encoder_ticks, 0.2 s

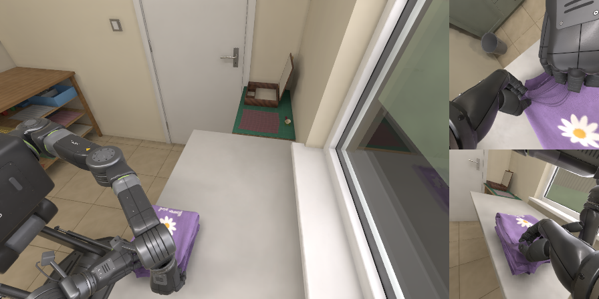R joints 50 45 -55 120 -117 40 -158, 442 -18 89, 1 52 -85, 68 62 39, 0, tips 18 47 121, 22 62 127, 4 59 125, -13 52 121, -29 57 111. L joints 95 -13 -89 32 89 -89 -47, 576 -36 86, 1 59 -81, 1 81 59, 1, tips 16 -35 124, 22 -52 126, 3 -52 125, -13 -53 122, -30 -55 111. Torso joints 221. Base. Camera 763 -232 749, -11 74 -66, 99 16 1
2621,2559,1422,3409,714,2506,254,0,18,47,121,22,62,127,4,59,125,-13,52,121,-29,57,111,3131,1905,1034,2410,3061,1039,1518,1,16,-35,124,22,-52,126,3,-52,125,-13,-53,122,-30,-55,111,221,0,0,2048

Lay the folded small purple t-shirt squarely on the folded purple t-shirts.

2621,2559,1422,3409,713,2506,254,45,15,13,124,21,79,125,4,77,125,-13,74,122,-28,78,109,3131,1904,1034,2409,3061,1039,1518,43,15,-14,124,21,-78,125,4,-74,125,-13,-78,122,-29,-76,110,221,0,0,2048
